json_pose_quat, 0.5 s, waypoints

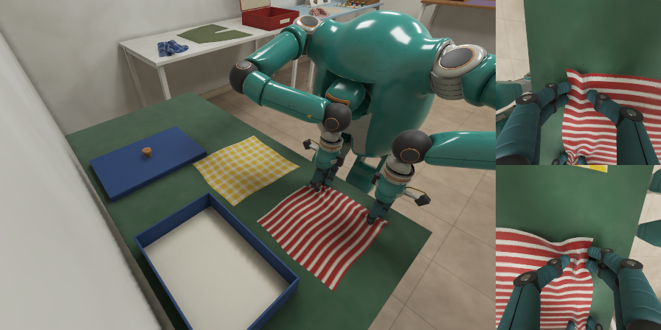R 337 91 817, -1 1 -100, -100 -6 1, 23, tips 0 -21 146, 12 21 147, -12 18 147. L 330 262 817, 1 -1 -100, 100 7 0, 24, tips 0 21 146, 12 -19 146, -12 -22 147. Base. Camera 860 352 1375, -49 -57 -66, -75 67 -2
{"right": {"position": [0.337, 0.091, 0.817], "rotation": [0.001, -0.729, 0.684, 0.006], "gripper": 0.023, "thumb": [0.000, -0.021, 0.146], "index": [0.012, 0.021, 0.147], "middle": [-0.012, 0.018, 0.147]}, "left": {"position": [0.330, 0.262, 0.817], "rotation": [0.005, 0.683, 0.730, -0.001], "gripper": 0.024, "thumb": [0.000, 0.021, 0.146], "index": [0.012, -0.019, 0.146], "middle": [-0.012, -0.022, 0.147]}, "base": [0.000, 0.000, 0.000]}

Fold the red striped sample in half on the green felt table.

{"right": {"position": [0.344, 0.092, 0.814], "rotation": [0.000, -0.730, 0.683, 0.008], "gripper": 0.007, "thumb": [0.000, -0.012, 0.146], "index": [0.012, 0.013, 0.147], "middle": [-0.012, 0.009, 0.147]}, "left": {"position": [0.337, 0.262, 0.815], "rotation": [0.003, 0.684, 0.730, -0.003], "gripper": 0.008, "thumb": [0.000, 0.012, 0.146], "index": [0.012, -0.009, 0.147], "middle": [-0.012, -0.014, 0.147]}}
